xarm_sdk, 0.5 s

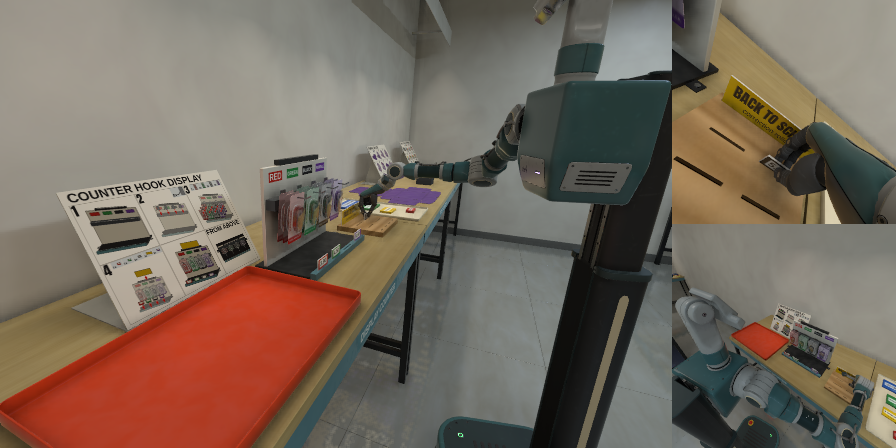R 502 -588 42, 5 -1 -100, 97 -24 5, 0, tips 15 39 124, 24 53 125, 6 53 125, -10 40 58, -21 40 53. Base. Camera 394 792 400, 17 -94 -28, -98 -18 2
arm.set_servo_cartesian([502.3, -588.0, 42.2, 177.0, 0.1, 76.3])
arm.set_gripper_position(0)
arm.move_thumb(14.9, 39.4, 123.9)
arm.move_index(23.8, 53.0, 125.2)
arm.move_middle(5.5, 52.6, 125.3)
arm.move_ring(-9.7, 40.2, 58.0)
arm.move_little(-21.4, 40.0, 52.8)
base.move(0.0, 0.0, 0.0)

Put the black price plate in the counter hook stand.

arm.set_servo_cartesian([503.5, -560.3, 97.9, 171.6, 1.5, 79.5])
arm.set_gripper_position(1)
arm.move_thumb(16.7, 50.7, 119.9)
arm.move_index(22.6, 47.7, 123.2)
arm.move_middle(5.3, 46.1, 122.3)
arm.move_ring(-10.2, 41.7, 56.2)
arm.move_little(-21.5, 41.6, 51.1)
base.move(0.0, 0.1, 0.0)
